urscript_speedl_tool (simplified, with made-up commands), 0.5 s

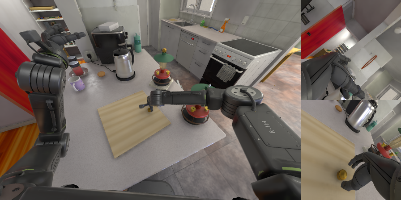R -1 512 407, 0 100 0, -21 0 98, 48, tips 13 10 105, 20 70 105, 5 70 105, -8 34 56, -18 33 50. L -265 89 393, 43 -17 89, 90 12 -41, 81, tips 13 10 103, 18 -89 104, 3 -89 105, -11 -90 102, -24 -88 86. Base. Camera 1485, 0 74 67, 100 0 0

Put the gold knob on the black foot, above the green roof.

right: speedl(in_tool([0.010, 0.000, 0.032, 0.00, 0.00, 0.00]), a=5)
right: rq_move(145)
right: set_thumb([0.000, 0.014, 0.000])
right: set_index([0.000, -0.017, 0.000])
right: set_middle([0.000, -0.018, 0.000])
right: set_ring([0.000, -0.002, 0.001])
right: set_little([0.000, 0.000, 0.000])
left: speedl(in_tool([0.000, 0.000, 0.000, 0.00, 0.00, 0.00]), a=5)
left: rq_move(0)
left: set_thumb([0.000, 0.000, 0.000])
left: set_index([0.000, 0.000, 0.000])
left: set_middle([0.000, 0.000, 0.000])
left: set_ring([0.000, 0.000, 0.000])
left: set_little([0.000, 0.000, 0.000])
set_base([0.000, 0.000, 0.000])
